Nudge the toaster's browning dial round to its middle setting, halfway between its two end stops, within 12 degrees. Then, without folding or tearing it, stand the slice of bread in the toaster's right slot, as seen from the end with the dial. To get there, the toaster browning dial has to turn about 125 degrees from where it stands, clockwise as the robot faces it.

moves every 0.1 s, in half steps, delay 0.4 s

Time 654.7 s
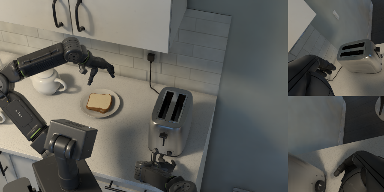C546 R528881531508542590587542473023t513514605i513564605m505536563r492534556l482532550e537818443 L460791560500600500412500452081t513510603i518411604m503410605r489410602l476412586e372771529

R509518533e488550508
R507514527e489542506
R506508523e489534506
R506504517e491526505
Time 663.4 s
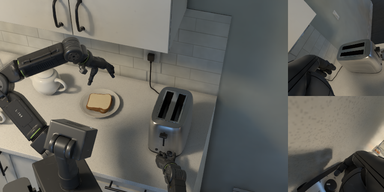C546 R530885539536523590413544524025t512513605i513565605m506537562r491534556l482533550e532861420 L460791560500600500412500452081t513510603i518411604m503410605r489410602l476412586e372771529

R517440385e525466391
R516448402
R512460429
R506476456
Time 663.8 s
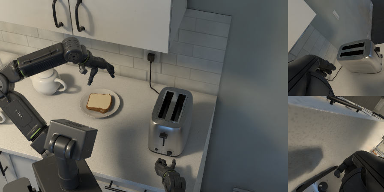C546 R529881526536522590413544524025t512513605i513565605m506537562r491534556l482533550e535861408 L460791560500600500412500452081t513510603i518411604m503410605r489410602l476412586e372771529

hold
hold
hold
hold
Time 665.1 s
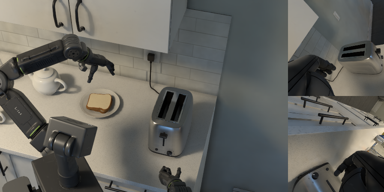C546 R532867507536523591413543524025t512513605i513565605m506537562r491534556l482533550e538852390 L461786560500600500412500452081t513510603i518411604m503410605r489410602l476412586e372768529

hold
hold
hold
hold
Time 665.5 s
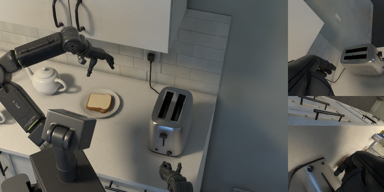C546 R532859507536523591413543524025t512513605i513565605m506537562r491534556l482533550e538843390 L460779560500600500412500452081t513510603i518411604m503410605r489410602l476412586e372760529

Lt502499500i500499500
Lt523485502i501495498m500495499r500499500
Lt545460494i502481490m500484497r499491497l498498498
Lt548436477i504473482m500475492r497479490l496494496
Lt522424462i504477482m500469484r497476485l493489490
Lt492438464m500480487r497483488l492488489
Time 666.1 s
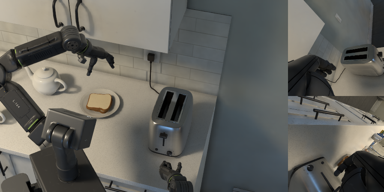C546 R532859507536523591413543524025t512513605i513565605m506537562r491534556l482533550e538843390 L461778560500600500412500452081t513510603i518411604m503410605r489410602l476412586e372759529

Lt480463479i501496495m500491493r498491492
Lt490488493i499501501m500497497r499496496
Lt495501503i496513512m500511508r500502502
Lt495514509i492539522m500550516r501527514l500510507
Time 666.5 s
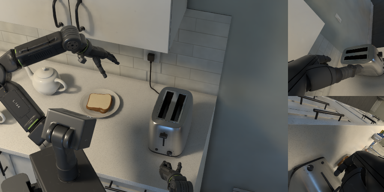C546 R532859507536523591413543524025t512513605i513565605m506537562r491534556l482533550e538843390 L461778560500600500412500452052t568450584i521386589m503384597r487391594l473407582e372759529

Lt486526510i493564520m501581494r504568507l506544510
Lt477535504i496559509m502572466r506578474l512563488
Lt474535495m502539461r505554458l512552465
Lt481524494m501510477l510522463
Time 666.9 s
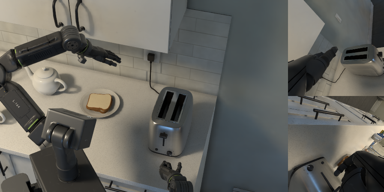C546 R532859507536523591413543524025t512513605i513565605m506537562r491534556l482533550e538843390 L461778560500600500412500452023t552416565i521385588m503377591r485383586l468401577e372759529

Li500504499
Lt495503498i500503499m500500495r500500495
L499500496t498501498i500502499r500499496l500500498
L503504501503500501500t499501499
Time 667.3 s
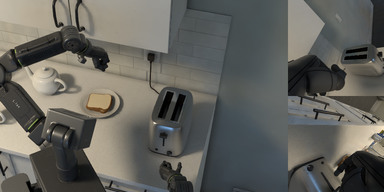C546 R532859507536523591413543524025t512513605i513565605m506537562r491534556l482533550e538843390 L461778560500600500412500452000t529450572i514454606m505462572r491465572l478465570e372759529

L510514511e509506520
L523528526508500504500e520514540
L537544541510500505500e531524561
L552560554514498504500e540536577
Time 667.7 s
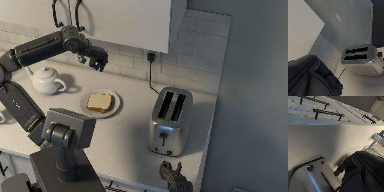C546 R532859507536523591413543524025t512513605i513565605m506537562r491534556l482533550e538843390 L461778560500600500412500452000t519462568i514460605m505463563r492466557l481468551e372759529

L566576565517498501500e549554591
L576592572518496496500e557576601
L585606577520494491500e562598604
L589618578520492485500e562622599
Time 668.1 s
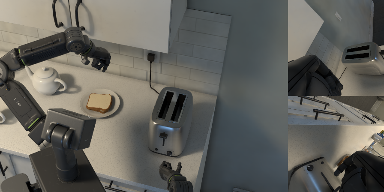C546 R532859507536523591413543524025t512513605i513565605m506537562r491534556l482533550e538843390 L464782564498600503412500452000t518463568i514459604m505463562r492466555l481468550e374760534

L587630579520486477500i500501500e561648589
L580640575520480470500e549674572
L564646572519474462500e541694547
Re500500500 L542648568518466458500e523704520
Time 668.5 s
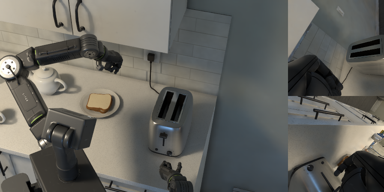C546 R532859507536523591413543524025t512513605i513565605m506537562r491534556l482533550e538843390 L475796576498599511413504451000t518463568i514459604m505463562r492466555l481468550e383770549

L513650565517458456500e509708489
L480648559516450459500e491698459
L444646554516444461500e472690429
L413640548518440467500e460672406
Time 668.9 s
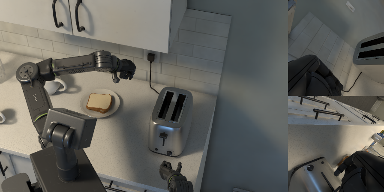C546 R532859507536523590413543524025t512513605i513565605m506537562r491534556l482533550e538843390 L489817589509597521419520444000t518463568i514460605m505463562r492466555l481468550e392795562

L386630538521438474500e452650387
L368618527523440482500e447624378
L355602514523442488500e448598376
L356584504523448494500e450576382
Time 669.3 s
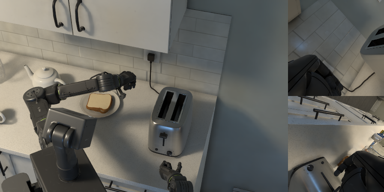C546 R532859507536523591413543524025t512513605i513565605m506537562r491534556l482533550e538843389 L489840600524591533441541430000t518463568i514460604m505463562r492466555l481468550e391827558

L366566496521454499500e458556392
L384550492518462503500e467540408
L408536490514472504500e476526428
L438522491509482503500e484516451
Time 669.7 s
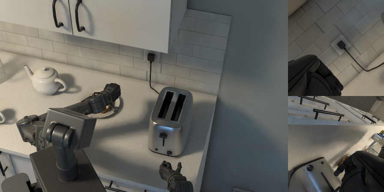C546 R532859507536523591413543524025t512513605i513565605m506537562r491534556l482533550e538843389 L471860606522584550472554421000t518463568i514460604m505463562r492466555l481468550e383848540

L464510493507490502500e491510473
Le498506488
hold
hold
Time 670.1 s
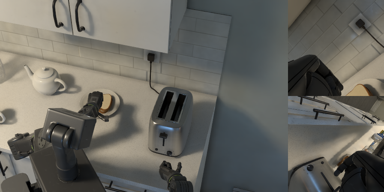C546 R532859507536523591413543524025t512513605i513565605m506537562r491534556l482533550e538843390 L451869606511578561489562422000t518463568i514460604m505463562r492466555l481468550e377855525

hold
hold
hold
L499498496
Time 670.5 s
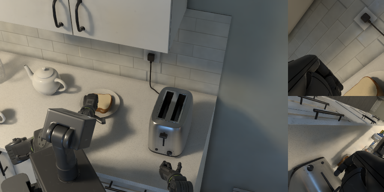C546 R532859507536523591413543524025t512513605i513565605m506537562r491534556l482533550e538843390 L447870606508577564492564424000t518463568i514460604m505463562r492466555l481468550e376856521

L498498494
hold
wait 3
L501500508496500501500
L501504523491502503500
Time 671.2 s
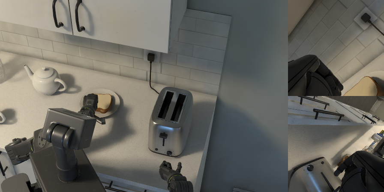C546 R532859507536523591413543524025t512513605i513565605m506537562r491534556l482533550e538843390 L447870605507577564492564424000t518463568i514460604m505463562r492466555l481468550e375856521

L504510551482504504500
L509516579474506504500e516458581
L514522605464508506500e526440605
L514526618460510507500e534424615
L512526612462510506500
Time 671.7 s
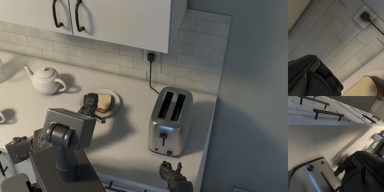C546 R532859507536523591413543524025t512513605i513565605m506537562r491534556l482533550e538843390 L447871607507578562491562422000t518463568i514460604m505463562r492466555l481468550e376856522

L509526596466508505500
L504528570473504502500
L502532550480502503500
L500538532484500503500
